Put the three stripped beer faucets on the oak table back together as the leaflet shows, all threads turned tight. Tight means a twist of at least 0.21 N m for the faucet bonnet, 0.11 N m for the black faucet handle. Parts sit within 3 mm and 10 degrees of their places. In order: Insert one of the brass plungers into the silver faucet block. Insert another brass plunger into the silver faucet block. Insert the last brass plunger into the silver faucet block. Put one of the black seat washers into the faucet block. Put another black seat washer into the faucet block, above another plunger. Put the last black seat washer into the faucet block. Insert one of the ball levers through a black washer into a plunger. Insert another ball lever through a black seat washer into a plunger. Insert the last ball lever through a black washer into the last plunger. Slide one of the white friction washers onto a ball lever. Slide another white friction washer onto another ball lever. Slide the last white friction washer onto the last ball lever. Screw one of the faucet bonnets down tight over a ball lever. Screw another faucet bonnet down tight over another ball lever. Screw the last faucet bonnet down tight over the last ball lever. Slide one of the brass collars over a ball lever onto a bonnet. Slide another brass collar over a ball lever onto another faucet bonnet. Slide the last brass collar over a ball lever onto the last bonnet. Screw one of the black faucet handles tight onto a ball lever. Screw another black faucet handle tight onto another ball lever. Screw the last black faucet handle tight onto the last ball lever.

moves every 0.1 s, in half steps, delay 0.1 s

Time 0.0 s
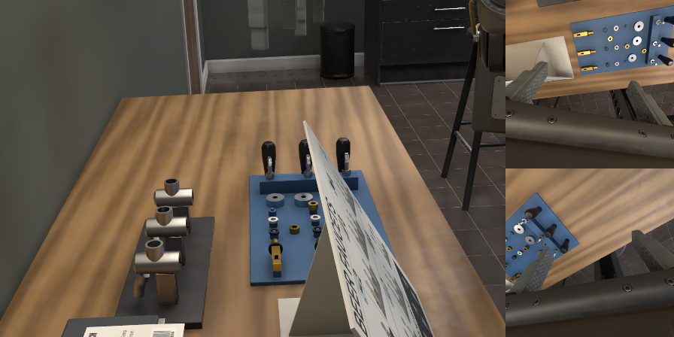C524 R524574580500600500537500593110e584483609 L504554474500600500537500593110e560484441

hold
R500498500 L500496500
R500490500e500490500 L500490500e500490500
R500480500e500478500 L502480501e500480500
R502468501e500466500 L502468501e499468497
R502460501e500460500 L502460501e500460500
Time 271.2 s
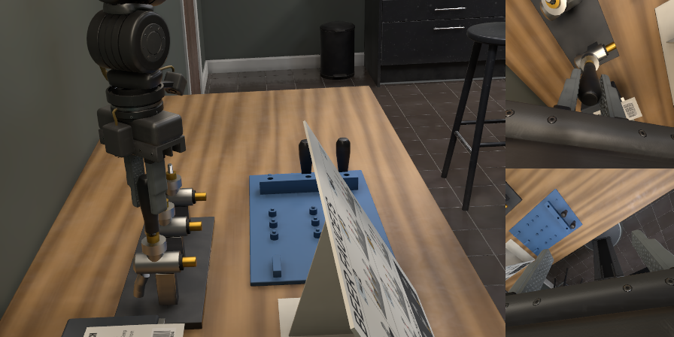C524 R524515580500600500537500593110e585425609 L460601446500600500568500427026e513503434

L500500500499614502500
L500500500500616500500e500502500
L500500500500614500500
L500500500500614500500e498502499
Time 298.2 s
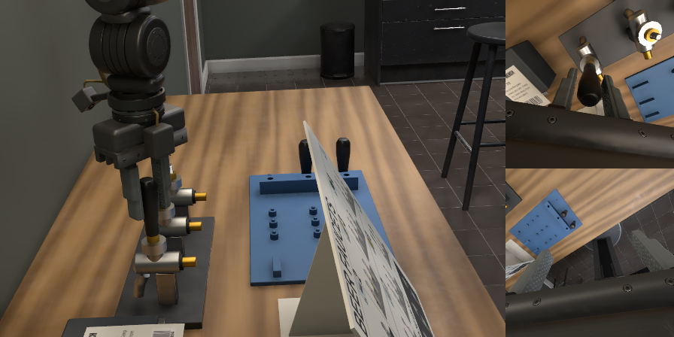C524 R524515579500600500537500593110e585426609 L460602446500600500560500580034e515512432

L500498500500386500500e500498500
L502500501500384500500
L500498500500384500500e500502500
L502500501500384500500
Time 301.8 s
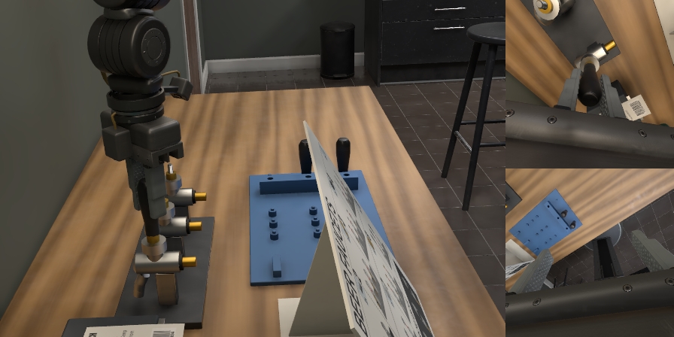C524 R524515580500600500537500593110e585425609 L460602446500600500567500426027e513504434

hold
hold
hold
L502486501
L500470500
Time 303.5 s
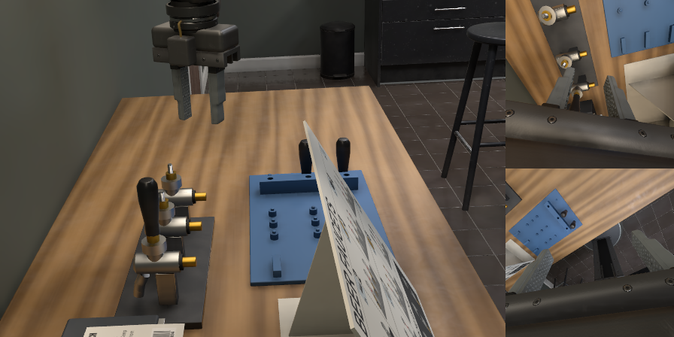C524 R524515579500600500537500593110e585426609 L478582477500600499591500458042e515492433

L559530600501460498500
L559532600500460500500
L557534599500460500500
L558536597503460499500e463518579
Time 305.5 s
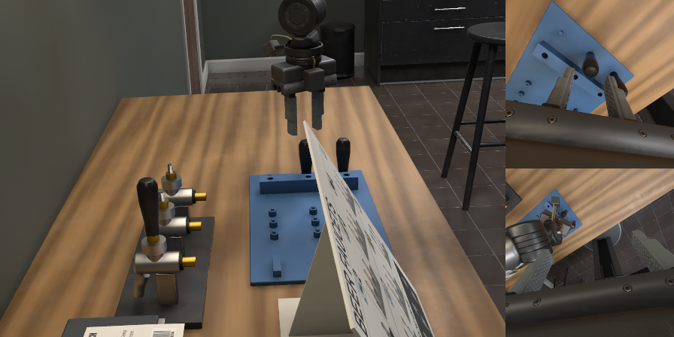C524 R524515580500600500537500593110e585425609 L518614545500600500589500546042e498517495

hold
L502504501
L502512501
L503522499
L501528498
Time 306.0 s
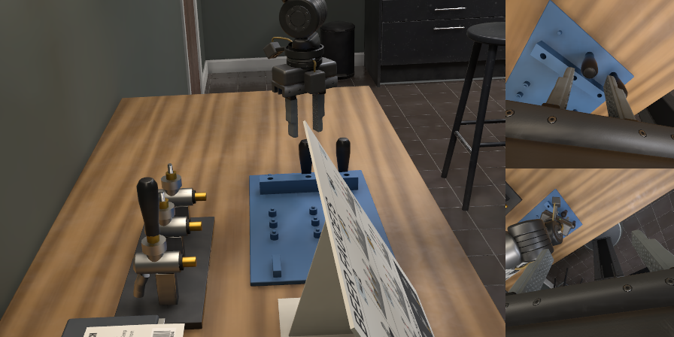C524 R524515580500600500537500593110e585425609 L518616545500600500589500546042e498517495

L500532500
L500532500
L500530500
L500528500
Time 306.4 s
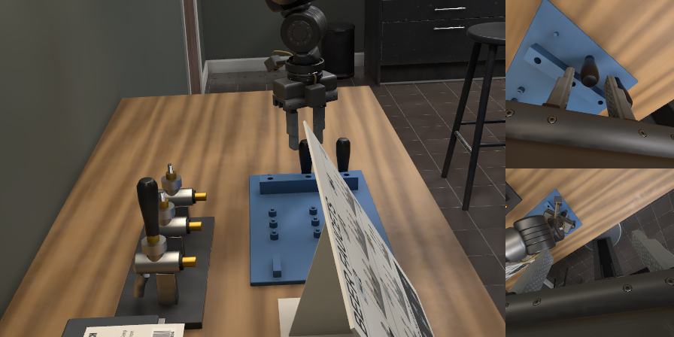C524 R524515580500600500537500593110e585425609 L518622545500600500589500546042e499522495

L502528501
L500528500
L500526500
L500520500
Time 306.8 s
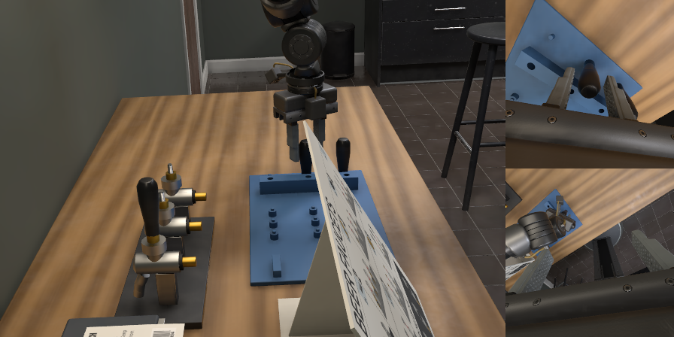C524 R524515580500600500537500593110e585425609 L518628545500600500589500546042e500527496

L500512500
hold
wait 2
L502500501500500500460
L500500500500500500460
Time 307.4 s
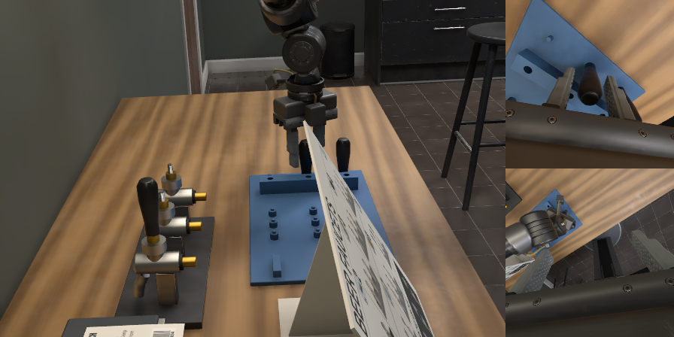C524 R524515580500600500537500593110e585425609 L518630545500600500589500546042e501529496

L500500500500500500460
L500500500500500500466
Le498492506
hold
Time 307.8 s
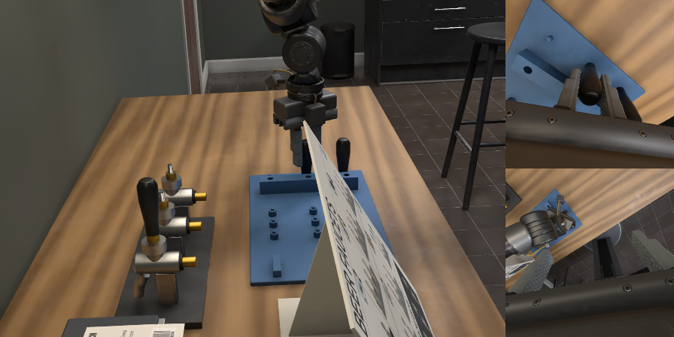C524 R524515580500600500537500593110e585425609 L518630545500600500589500546026e501529496

hold
hold
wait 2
L500486500
L498470499
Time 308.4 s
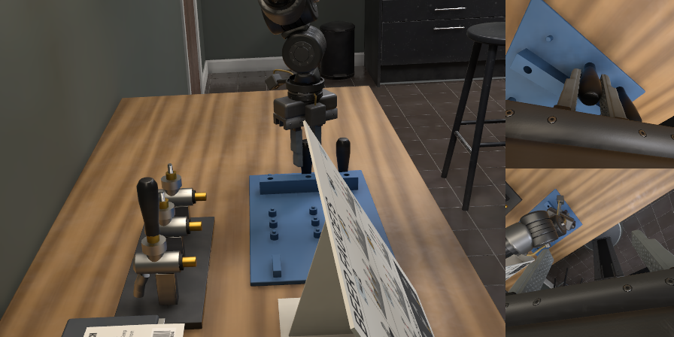C524 R524515580500600500537500593110e585425609 L518630545500600500589500546026e500528496

L489448488500496500500
L479436473498492499500
L463432451498480499500
L448436431500470500500
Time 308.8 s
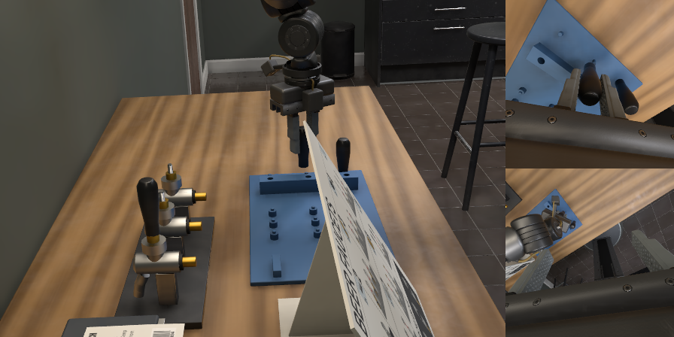C524 R524515580500600500537500593110e585425609 L516619541500600500587500549026e498519489

L438440418500462500500
L434446415500460500500e505450403
L432452414500460500500e511454409
L431456414500460500500
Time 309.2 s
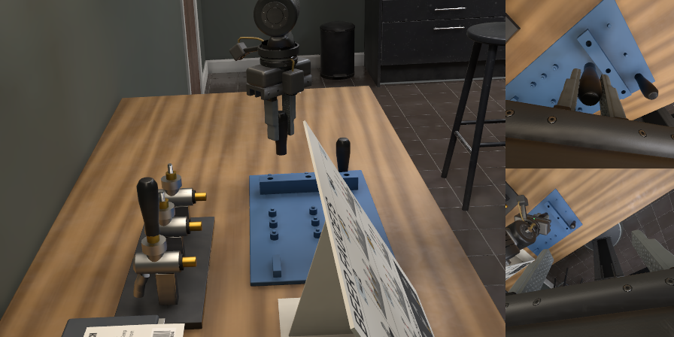C524 R524515579500600500537500593110e585425609 L505609527500600500574500568026e498511474

L431460412498460499500
L430464409500460500500
L430466409500460500500
L430468409500460500500
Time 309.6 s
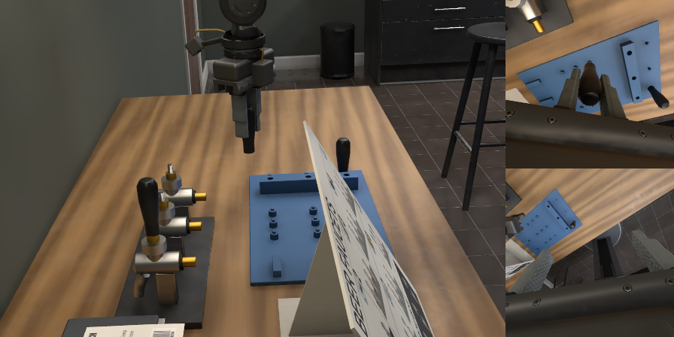C524 R524515580500600500537500593110e584425609 L490600509500600500552500586026e502505456

Re500502500 L429470411500462500500e522478450
L429474411498462499500e517480457
L431480412497464501500e516488469
L434488417497468501500e511498478
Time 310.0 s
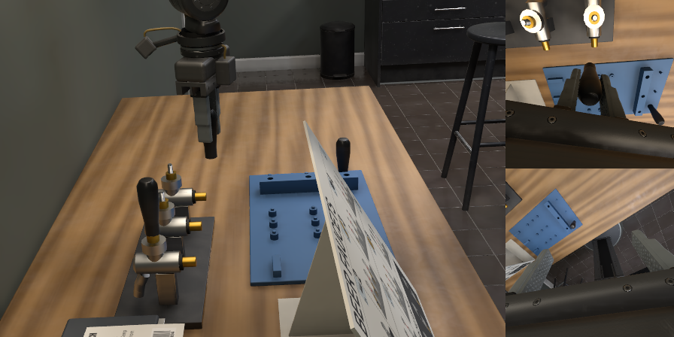C524 R524515579500600500537500593110e584425609 L476595491501600500527499596026e507501445

L442494425499474502500e508496488
L453502437500480500500e502502492
L464508453500486500500e499506497
L476510469500492500500
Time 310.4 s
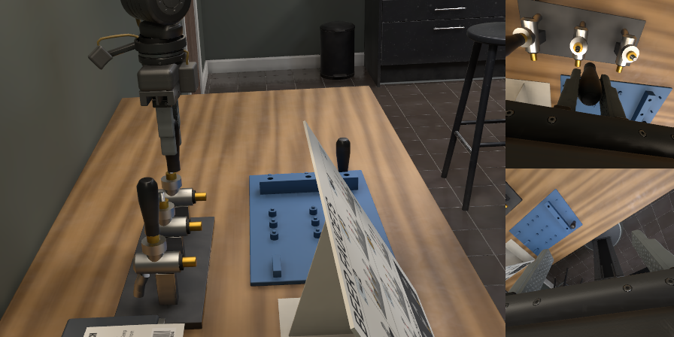C524 R524515579500600500537500593110e584425609 L464593475500600500508500600026e509500442

L486506485
L495506494
L500504500497500501500
hold
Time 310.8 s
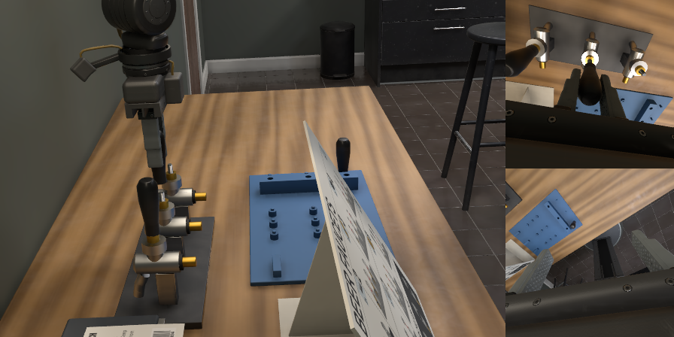C524 R524515580500600500537500593110e585425609 L461595471501600500504500600026e508502442

L502500501500500500500
hold
hold
L499508502
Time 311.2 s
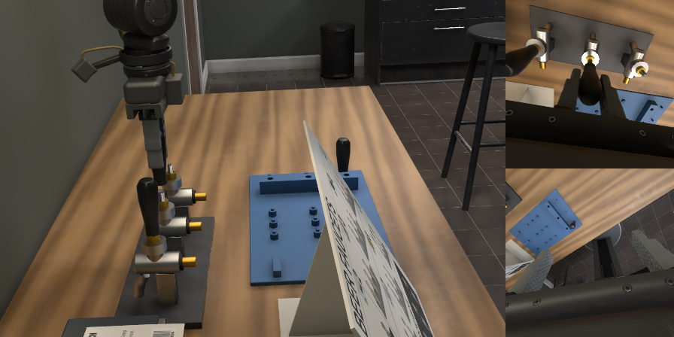C524 R524515580500600500537500593110e585425609 L461595471500600500504500600026e508502442

L501518503
L501522503
L500520500
L500516500
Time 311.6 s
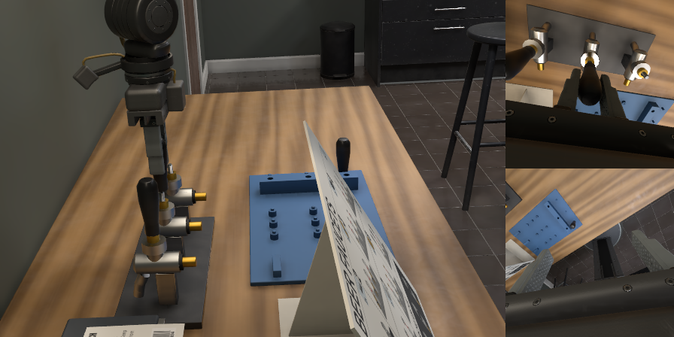C524 R524515580500600500537500593110e585425609 L461598471500600500504500600026e508504443

L500514500
hold
hold
hold
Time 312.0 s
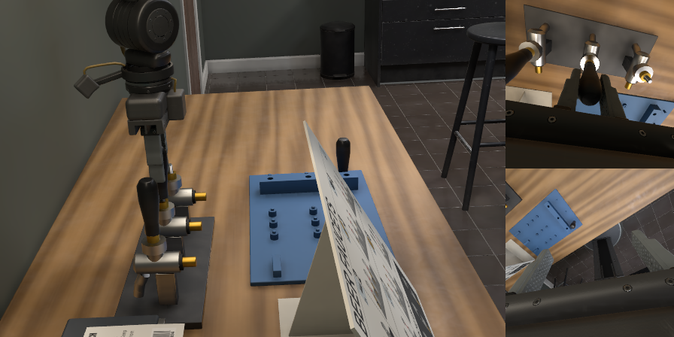C524 R524515579500600500537500593110e584425609 L461601471500600500504500600026e508505443

hold
L502502501500546500500
L502502501500592500500e497488503
L500502500500616500500
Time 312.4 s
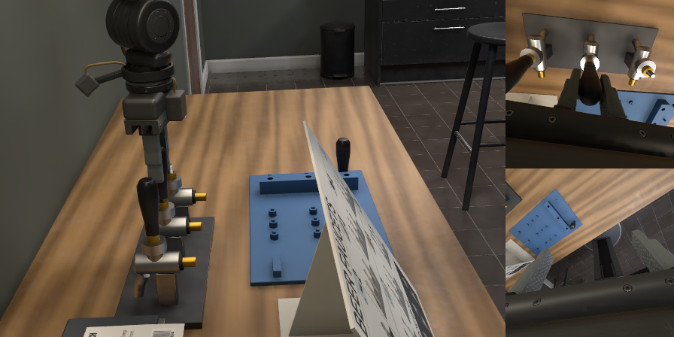C524 R524515579500600500537500593110e584425609 L461601471500600500533500594026e508504443

L501502503500618500500e495478509
L501502503500618500500
L501502503500620500500e499494504
L501502503500620500500
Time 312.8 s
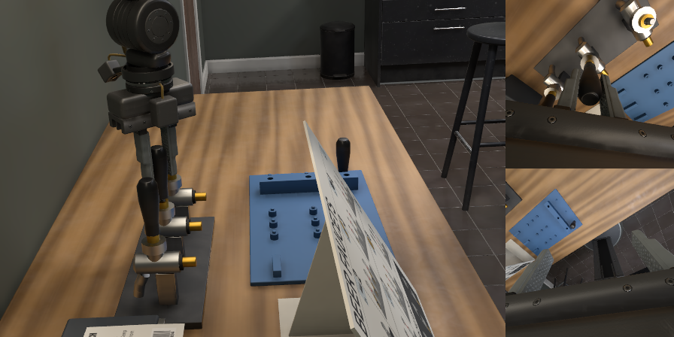C524 R524515579500600500537500593110e584425609 L461601471500600500587500549026e507501445

L501502503500618500500e499502497
L501502503500620500500
L501502503500620500500e499500497
L501502503500620500500
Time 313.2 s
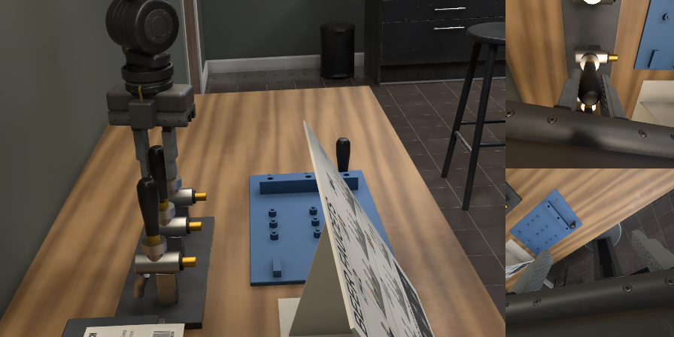C524 R524515579500600500537500593110e584425609 L460601471500600500595500469026e507501445

L501502503500620500500e499504496
L501502503500620500500
L501502503500620500500e499504496
L501502503500620500500
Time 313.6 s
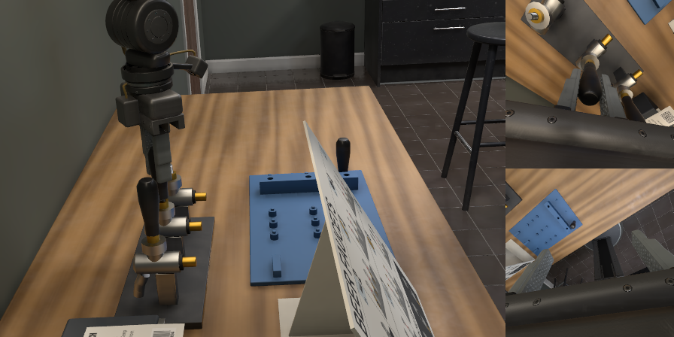C524 R524515579500600500537500593110e584425609 L460601471500600500541500409026e507500445

L502502501500620500500e501504496
L502502501500620500500
L502502501500620500500e500504494
L502502501500620500500
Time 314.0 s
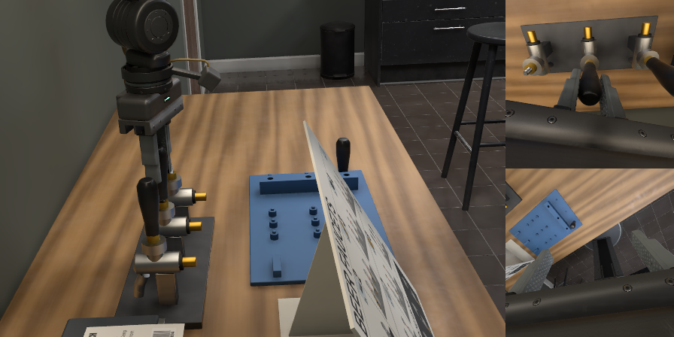C524 R524515580500600500537500593110e584425609 L460601471500600500460500408026e507500445

L502502501500618500500e501502498
L502500501500620500500e501504496
L502500501500620500500
L502500501500620500500
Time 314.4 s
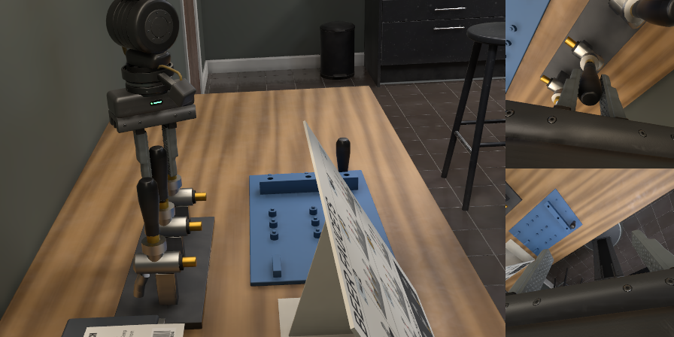C524 R524516580500600500537500593110e585426609 L460601471500600500403500478026e507501445

L502500501500620500500
L502500501500618500500
L502500501500610500500
L502500501500572500500
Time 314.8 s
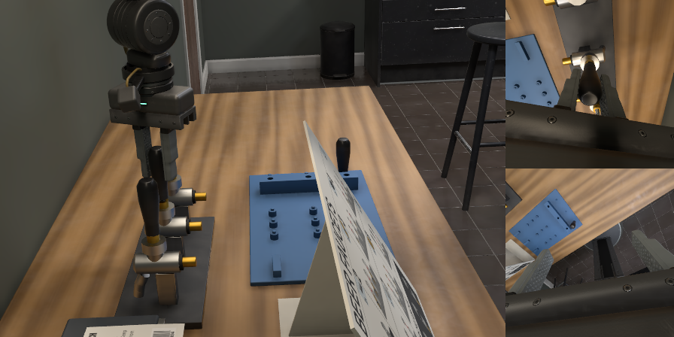C524 R524515580500600500537500593110e585426609 L461601471500600500412500548026e507498446

hold
hold
hold
L502500501501500498510
L502500501501500498508
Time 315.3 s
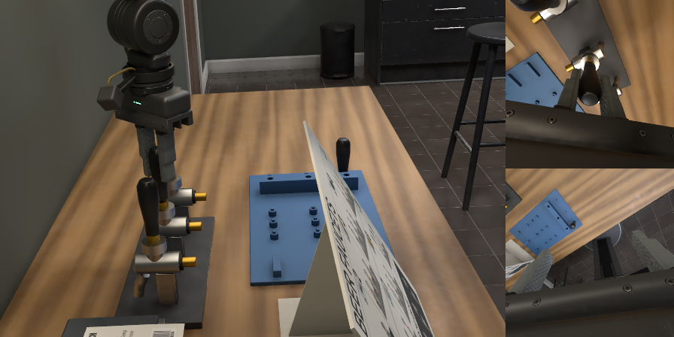C524 R524515579500600500537500593110e585426609 L461601471500600500425500566026e506497447

L502500501500500500500
hold
L500500500500476500500
L498500499500434500500
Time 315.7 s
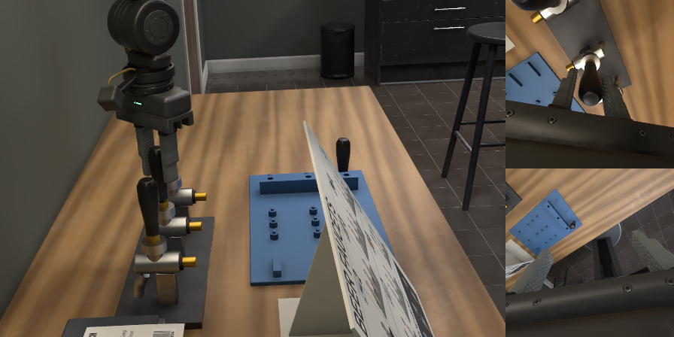C524 R524515580500600500537500593110e585426609 L461601471500600500424500566034e506497447

L500500500500400500500
L500500500500388500500
L500500500500386500500
L500500500500386500500
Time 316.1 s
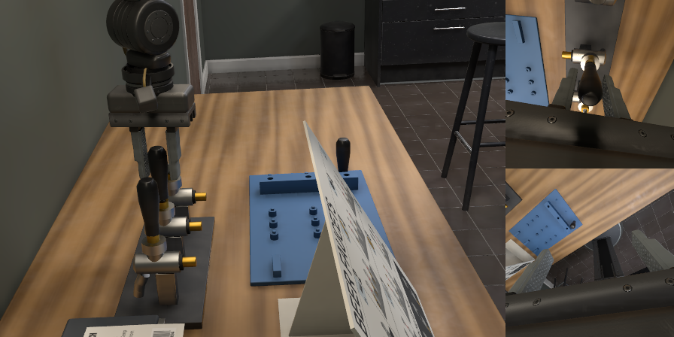C524 R524515580500600500537500593110e585426609 L461601471500600500400500504034e507500445

L500498500500388500500
L500498500500388500500
L502500501500386500500
L500500500500386500500e501512496
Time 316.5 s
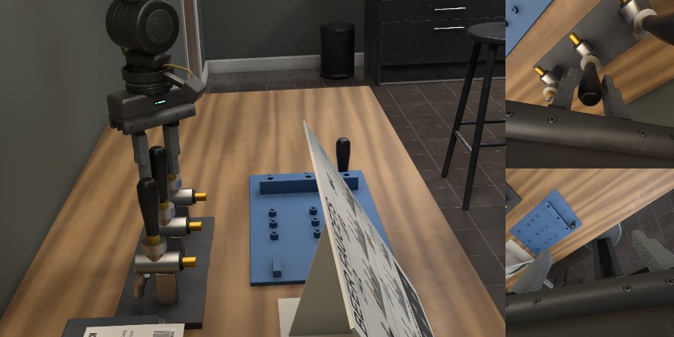C524 R524515580500600500537500593110e585426609 L461601471500600500427500432034e508504443

L500500500500388500500
L499500502500388500500
L502502501500386500500
L502500501500388500500
